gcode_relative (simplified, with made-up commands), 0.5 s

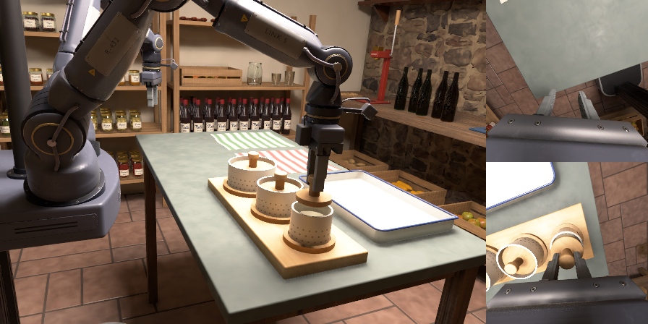R 522 -402 157, 0 0 -100, -22 -98 0, 28. L 353 512 165, 0 0 -100, -43 -90 0, 44. Base. Camera 117 -999 417, 37 88 -31, 93 -37 5

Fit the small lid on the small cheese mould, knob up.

T1 G91 G1 X-0.9 Y1.0 Z-9.2 A0.0 B0.0 C0.0 S0.0
